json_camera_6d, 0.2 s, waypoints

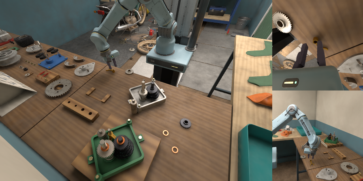R -166 -155 830, 22 76 61, -81 49 -33, 28. Base. Camera 538, -3 -69 -72
{"arm": {"position": [-0.166, -0.155, 0.830], "rotation": [0.550, 0.419, -0.722, -0.806, 0.493, -0.329], "gripper": 0.028}, "base": [0.000, 0.000, 0.000]}

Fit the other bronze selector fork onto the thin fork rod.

{"arm": {"position": [-0.167, -0.152, 0.838], "rotation": [0.552, 0.426, -0.717, -0.807, 0.489, -0.331], "gripper": 0.028}, "base": [0.000, 0.000, 0.000]}
